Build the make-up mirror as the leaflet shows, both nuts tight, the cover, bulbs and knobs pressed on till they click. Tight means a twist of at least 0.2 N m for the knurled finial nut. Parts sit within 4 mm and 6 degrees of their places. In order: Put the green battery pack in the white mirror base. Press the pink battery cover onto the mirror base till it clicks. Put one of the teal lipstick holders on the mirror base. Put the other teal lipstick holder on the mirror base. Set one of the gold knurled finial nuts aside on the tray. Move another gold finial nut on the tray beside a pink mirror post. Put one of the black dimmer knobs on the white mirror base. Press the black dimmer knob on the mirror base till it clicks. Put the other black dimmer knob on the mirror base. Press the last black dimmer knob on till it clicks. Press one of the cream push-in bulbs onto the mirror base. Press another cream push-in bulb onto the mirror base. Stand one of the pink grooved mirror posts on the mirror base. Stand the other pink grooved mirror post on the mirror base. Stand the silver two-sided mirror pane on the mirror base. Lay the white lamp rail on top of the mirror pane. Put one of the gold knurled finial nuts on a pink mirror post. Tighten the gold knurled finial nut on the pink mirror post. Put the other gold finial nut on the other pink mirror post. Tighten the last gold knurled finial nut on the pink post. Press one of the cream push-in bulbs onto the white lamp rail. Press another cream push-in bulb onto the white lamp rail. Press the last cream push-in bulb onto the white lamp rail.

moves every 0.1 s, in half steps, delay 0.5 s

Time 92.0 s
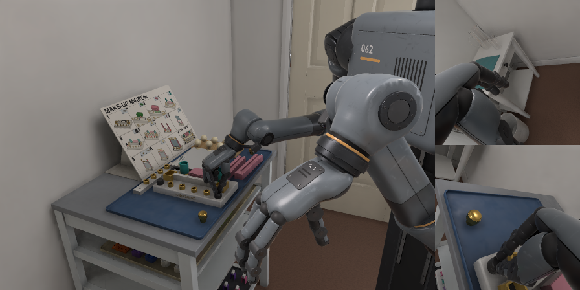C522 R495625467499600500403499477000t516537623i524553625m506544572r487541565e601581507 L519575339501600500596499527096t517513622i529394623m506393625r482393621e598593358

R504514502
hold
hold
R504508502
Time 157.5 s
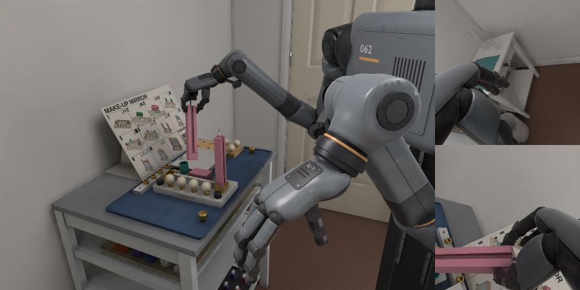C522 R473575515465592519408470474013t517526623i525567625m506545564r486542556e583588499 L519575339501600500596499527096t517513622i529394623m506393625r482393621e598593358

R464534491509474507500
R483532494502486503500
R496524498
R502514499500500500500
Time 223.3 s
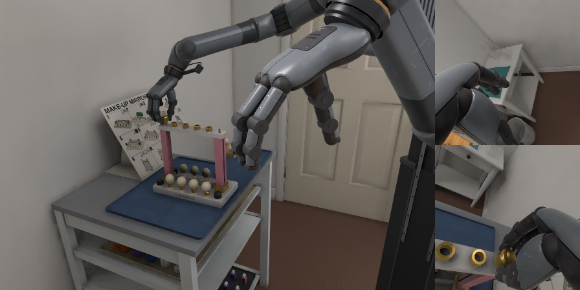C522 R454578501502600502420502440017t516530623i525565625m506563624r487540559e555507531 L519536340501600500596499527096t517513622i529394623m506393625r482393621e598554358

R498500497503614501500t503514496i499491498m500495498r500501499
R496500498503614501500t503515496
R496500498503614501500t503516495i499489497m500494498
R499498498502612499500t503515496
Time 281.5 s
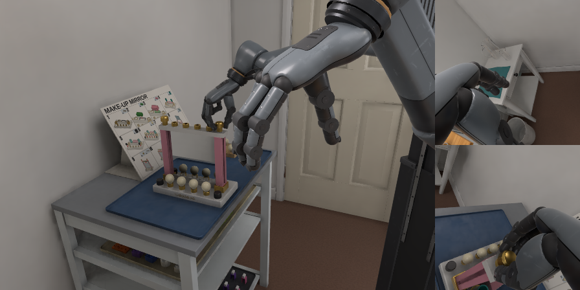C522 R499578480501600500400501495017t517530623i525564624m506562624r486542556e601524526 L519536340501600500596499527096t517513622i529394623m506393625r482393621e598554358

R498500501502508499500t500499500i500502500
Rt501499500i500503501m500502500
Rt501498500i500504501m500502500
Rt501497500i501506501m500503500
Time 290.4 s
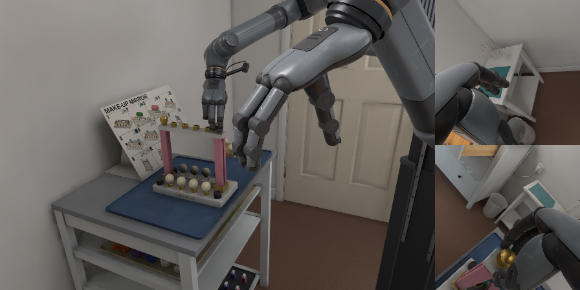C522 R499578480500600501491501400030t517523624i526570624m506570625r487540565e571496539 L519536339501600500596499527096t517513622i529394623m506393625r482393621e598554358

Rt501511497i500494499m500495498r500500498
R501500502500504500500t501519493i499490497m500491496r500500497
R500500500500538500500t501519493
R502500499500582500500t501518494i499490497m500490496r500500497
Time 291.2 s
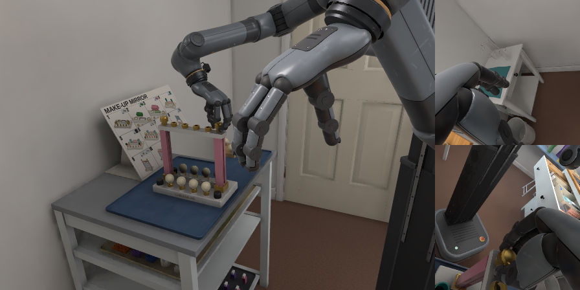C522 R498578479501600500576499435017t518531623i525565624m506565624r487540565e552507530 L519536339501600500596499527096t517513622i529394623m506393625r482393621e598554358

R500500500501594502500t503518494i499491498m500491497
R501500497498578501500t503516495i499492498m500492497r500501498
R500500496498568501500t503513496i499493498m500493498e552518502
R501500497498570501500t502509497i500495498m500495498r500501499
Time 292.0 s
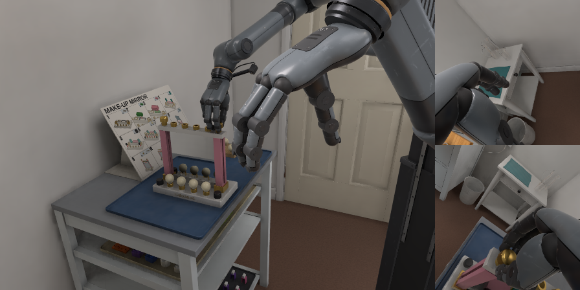C522 R499578480502600501446502416016t516532623i525565624m506565624r487541558e577489541 L519536339501600500596499527096t517513622i529394623m506393625r482393621e598554358

R498500497503610501500t502516495i499492498m500492497
R496500498502612499500t503518495e483610392
R495500499500612500500t503518494m500491497
R496500498502610499500t503516495m500492497
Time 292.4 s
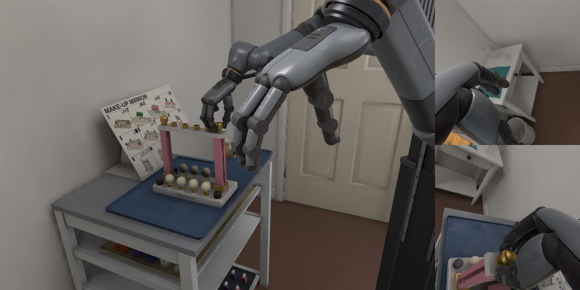C522 R499578479502600500409501459018t517530623i525565624m506564624r487542557e595511534 L519536340501600500596499527096t517513622i529394623m506393625r482393621e598554358

R500500496502578499500t501507498i500497499m500496499
R500498496502534499500t500499500i500501500m500501500
Rt500499500i500501500m500501500
Rt500499500i500502500m500502500
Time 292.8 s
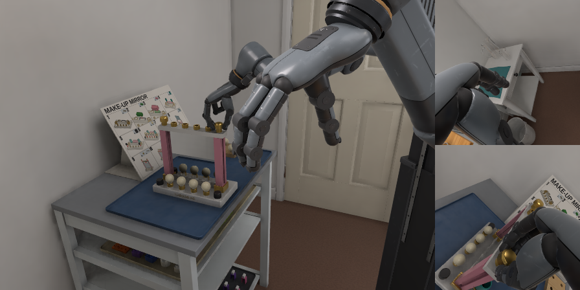C522 R498578479501600500408501538017t517531623i525564624m506564624r486543556e600539512 L519536339501600500596499527096t517513622i529394623m506393625r482393621e598554358

Rt500498500i500503500m500502500
Rt500496500i500505500m500504500
Ri500505500
Ri500505501m500502500
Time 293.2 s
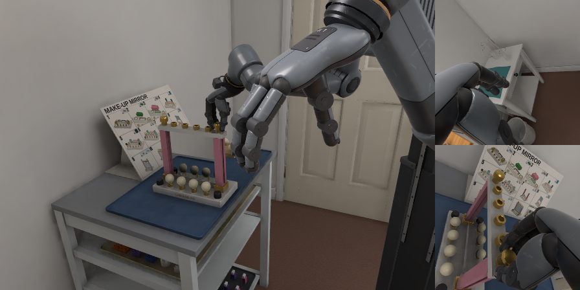C522 R498578478501600500443501582018t517530623i525565624m506565624r486543556e592550495 L519536339501600500596499527096t517513622i529394623m506393625r482393621e598554358

Ri500505501
Ri500505501
Ri501505501
Ri501506501
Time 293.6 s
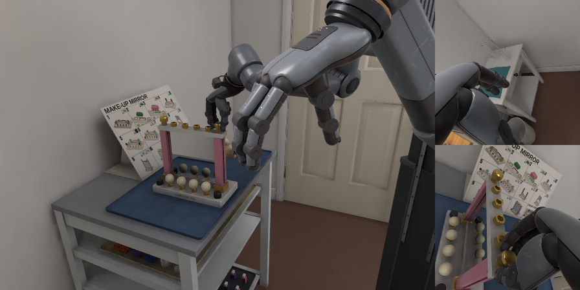C522 R498578478501600500443501582023t516527623i525566624m506568624r486543556e592550494 L519536339501600500596499527096t517513622i529394623m506393625r482393621e598554358

hold
hold
R497500502500452500500e525470557
R497498502500406500500i501506501
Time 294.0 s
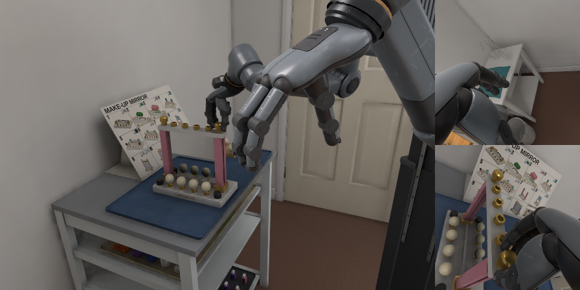C522 R498578478501600500443501582027t516525623i525568624m506570625r486543556e592550494 L519536339501600500596499527096t517513622i529394623m506393625r482393621e598554358

R502498503500390500500
R503498505498388501500i500505500e536402611
R501500502498386501500i500500499
R501500497498388501500i500496500
R499498498497398499500i500495500m500501500
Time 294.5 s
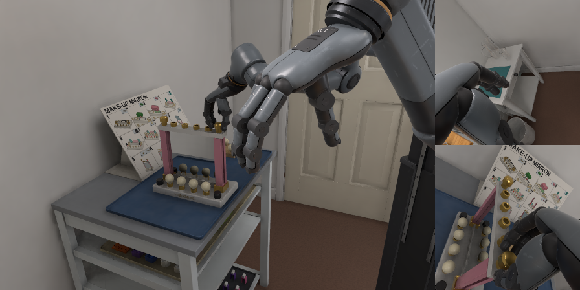C522 R498577478501600501424501565028t516525623i526570624m506570625r486543556e594548499 L519536339501600500596499527096t517513622i529394623m506393625r482393621e598554358

R497500499497410499500
R498500501497416499500i500497499m500501500
R499498503497424499500t500499500i500499500r500499503e410384528
R498498501498430501500i500501500m500501500r500499505e431442506
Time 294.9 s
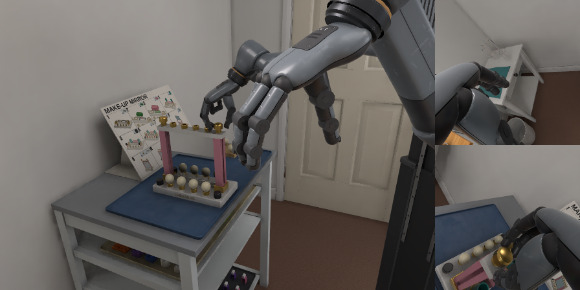C522 R499578479501600502403501476029t516525623i526573625m506568624r486543556e599520529 L519536340501600500596499527096t517513622i529394623m506393625r482393621e598554358

R498498501500428500500r500499505e447490497
R498496501499416498500m500501501r500499505
R499496498497406499500r500499505
R498496497497396499500t501499500r500499504
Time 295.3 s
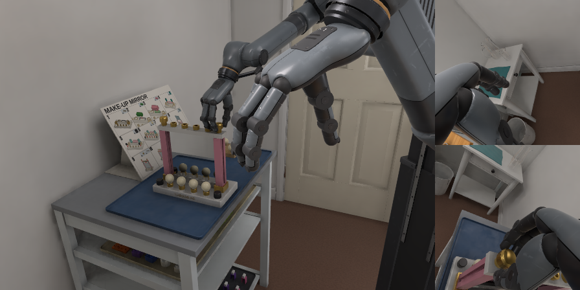C522 R499578479501600501437502423028t516525623i526569624m506569624r487542557e581492541 L519536340501600500596499527096t517513622i529394623m506393625r482393621e598554358

R499498498499390498500t501501500i500498500m500498500r500500503
R496500498499388498500t500504500i500496500m500495500
R498504497501392497500i500496500m500495500
R499502498502430499500t500504500i500495500m500495500
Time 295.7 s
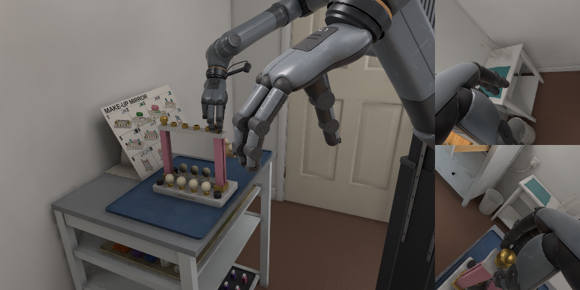C522 R498578480500600501485501401030t516524623i526570625m506570624r487541563e573493540 L519536339501600500596499527096t517513622i529394623m506393625r482393621e598554358

Rt500503500
R501500502500496500500t500505499i500497499m500496498r500500499
R501500502500504500500t501518494i499492497m500491496r500500497
R500500500500542500500t502521493i499490497m500490496
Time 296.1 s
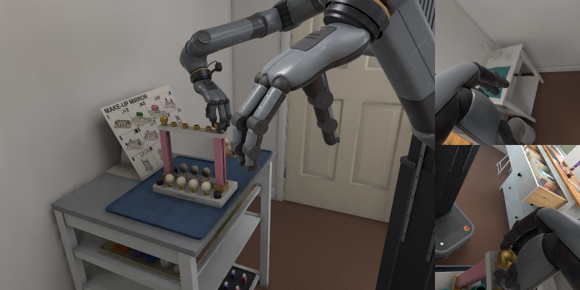C522 R498578479500600500562500422025t517526623i525568625m506567625r487541567e558503534 L519536340501600500596499527096t517513622i529394623m506393625r482393621e598554358

R501500497500586500500m500490496r500500497
R504498500500608500500t502521493i499489497m500488495r500500497
R504498502500612500500t503522492r500500497e577446536
R501500502498606501500r500500497
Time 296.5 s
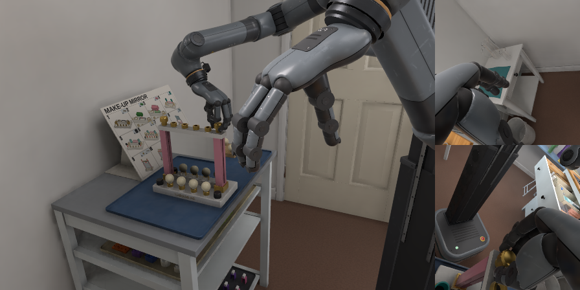C522 R498578479500600500577500436019t517529623i525565624m506564624r487541566e551507530 L519536339501600500596499527096t517513622i529394623m506393625r482393621e598554358

R500500500499600503500t503520493i499491497m500489496r500500497
R500500500501590502500t503518494i499492497m500490496
R497500499498574501500t503516495i499493498r500501497
R496500498498566501500t503515496m500491497e544508504
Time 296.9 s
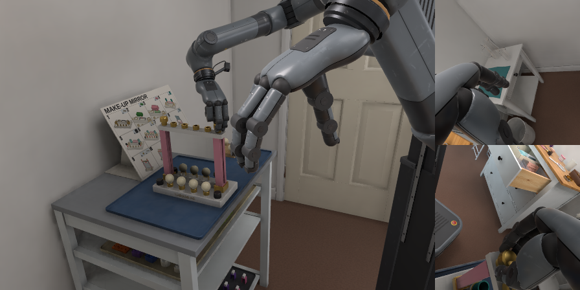C522 R498578479501600501522501403016t516531623i525563624m506564624r487541562e562502536 L519536339501600500596499527096t517513622i529394623m506393625r482393621e598554358

R499500498499566503500t502514496i500494498m500492497
R501498502499574503500t502513496r500501499
R499498503501582502500i500495499
R498500501501592502500t502512497m500493498
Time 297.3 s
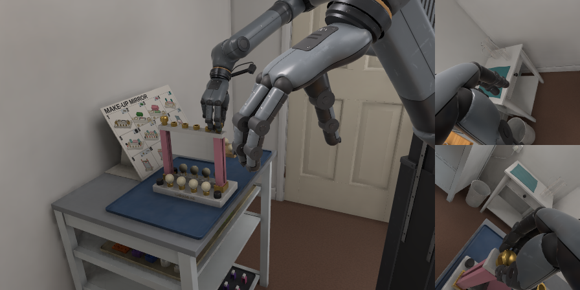C522 R499578480501600502453502412016t517531623i525563624m506564624r487541559e574489540 L519536339501600500596499527096t517513622i529394623m506393625r482393621e598554358

R496500498501602502500t503514496m500492497
R496500498503608501500
R496502498502612499500
R497502499500612500500t503513496
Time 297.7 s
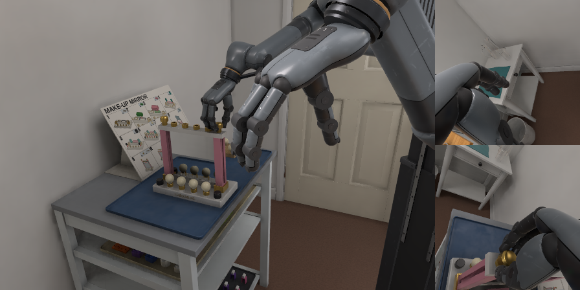C522 R499578479501600500414501449017t517530623i525563624m506564624r487542557e589501539 L519536340501600500596499527096t517513622i529394623m506393625r482393621e598554358

R497502499502610499500t503512497i500498500m500492498e443582392
R498500497502586499500t502506499i500499500m500496499
R500500496502542499500t501500500i500501500m500499500
Rt501499500m500500499
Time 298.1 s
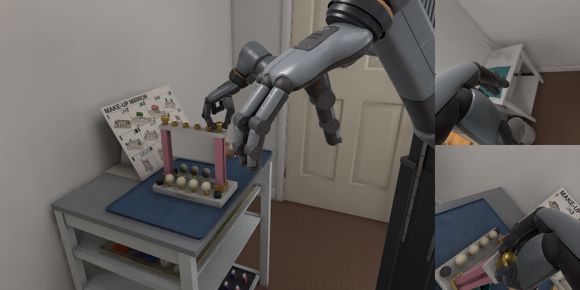C522 R498578479500600500403500524017t516530623i525562624m506564625r486542556e602531519 L519536339501600500596499527096t517513622i529394623m506393625r482393621e598554358

Rt501498500i500502500m500501499
Rt501498500i500502500m500501499
Rt500497500i500503500m500502500
Rt500496500i501506500m500504500r500499504
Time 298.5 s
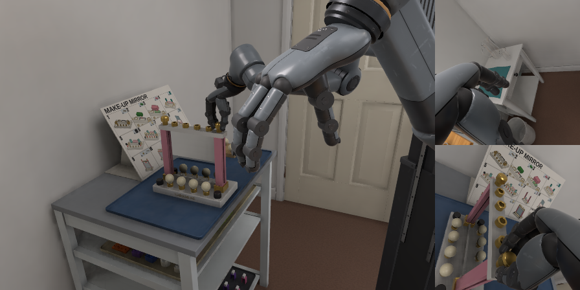C522 R498578478500600500442500582018t515529623i525562624m506565625r486542556e592550496 L519536339501600500596499528096t517513622i529394623m506393625r482393621e598554358

Ri501508500m500504499r500498506
Ri501508501m500502500r500498507
R499500503i501508501r500499506
Ri501508501r500500504
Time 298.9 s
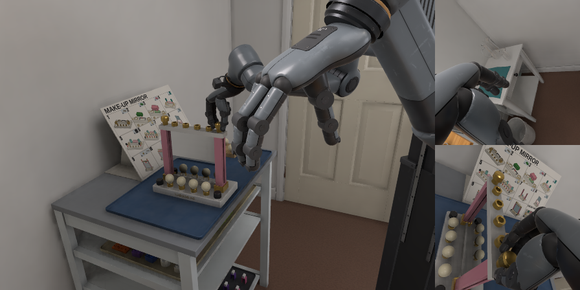C522 R498578478500600500443500582022t516527623i525564624m506567625r486542556e592550496 L519536340501600500596499527096t517513622i529394623m506393625r482393621e598554358

Ri501508501
Ri501508502r500500501
Ri501509502r500500501
hold
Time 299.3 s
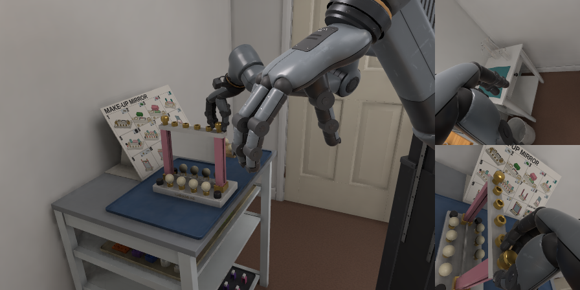C522 R498578478500600501442500582029t516524623i525568624m506571625r487540564e592550496 L519536339501600500596499527096t517513622i529394623m506393625r482393621e598554358

R498500504499474498500
R495498503499428498500i501509501e536454576
R495498503500396500500i501509501
R500500504498386501500i501509501
R502502503497384499500
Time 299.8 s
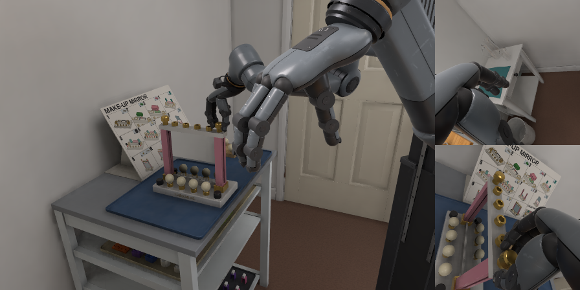C522 R498577478500600501442500582030t516523623i526569624m506571625r487540566e592550496 L519536339501600500596499527096t517513622i529394623m506393625r482393621e598554358

R500500500497384499500i500497500e490374613
R499500498498392501500i499493499
R497500499498406501500
R498500501497414499500i500495499m500504501
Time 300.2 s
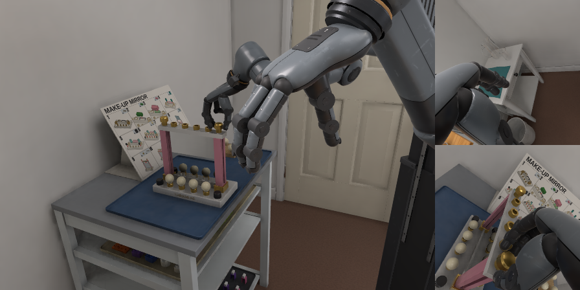C522 R498577478501600501407501537032t516523623i526574625m506571625r487540567e600536515 L519536339501600500596499527096t517513622i529394623m506393625r482393621e598554358

R498500501497422499500e405370535
R497498502498428501500i500499500m500501500e425426511
R498496501500430500500m500499499e446478499
R500496500499422498500
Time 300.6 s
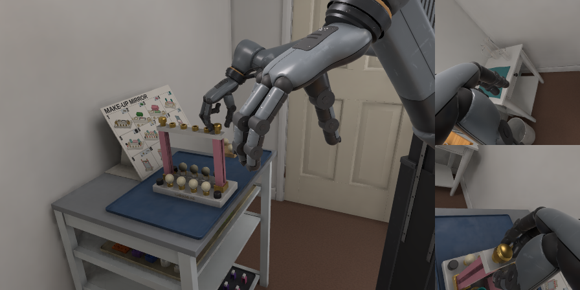C522 R499577479501600501407502465032t516523623i526575625m506568624r487540567e597515532 L519536340501600500596499527096t517513622i529394623m506393625r482393621e598554358

R498496501499406498500m500499500
R496496498497412499500
R496496498497450499500
R499498498
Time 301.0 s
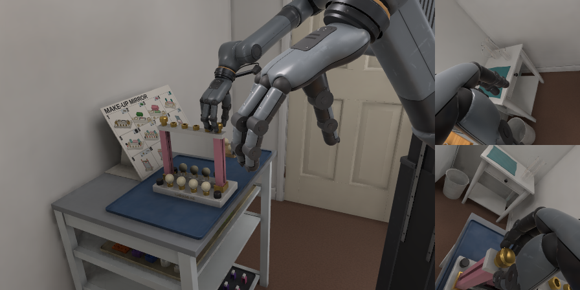C522 R498578480501600502449502414031t516523623i526570624m506572625r487540567e577491540 L519536339501600500596499527096t517513622i529394623m506393625r482393621e598554358

hold
hold
hold
R502504499
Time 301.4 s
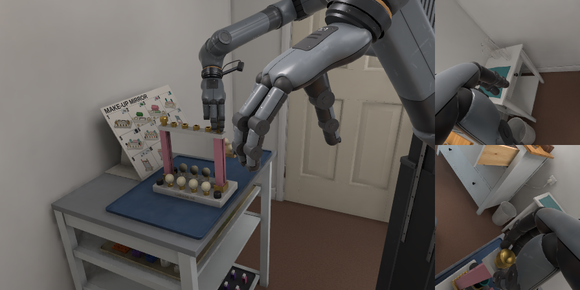C522 R498578480500600501503501400031t516523623i526571624m506571624r487540567e568497538 L519536339501600500596499527096t517513622i529394623m506393625r482393621e598554358

R502508499t501502500i500498500m500497500
R502506499t501504500i500496500m500495500
R502502499i500496500m500495500
Rt500504500i500496500m500495500
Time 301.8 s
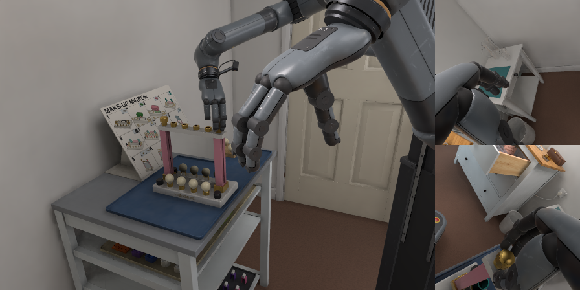C522 R498577479501600501510500400031t516523623i526571624m506571625r487540567e567498538 L519536339501600500596499527096t517513622i529394623m506393625r482393621e598554358

Rt500503500i500496500m500495500
Rt500503500i500496500m500500499
Rt500498500i500495500m500501499
Rt499500500i500499500m500498500
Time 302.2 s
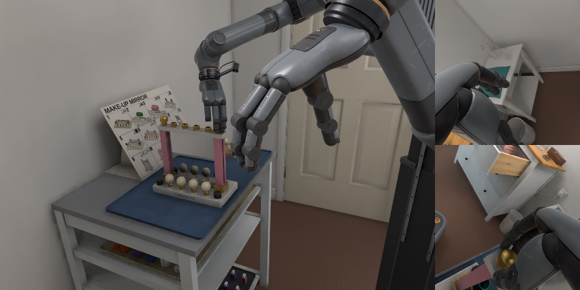C522 R499578479501600500510500400025t517526623i525568625m506567625r487540567e567498538 L519536339501600500596499527096t517513622i529394623m506393625r482393621e598554358

Rt501515496i499493498m500491498r500500499
Rt503528490i499487495m500485494r500500497
R498500501500504500500t503525491i499488495m500487494
R500502500500526500500t503527490i499486495m500486494r500500497
R500502500500550500500m500485494r500500497
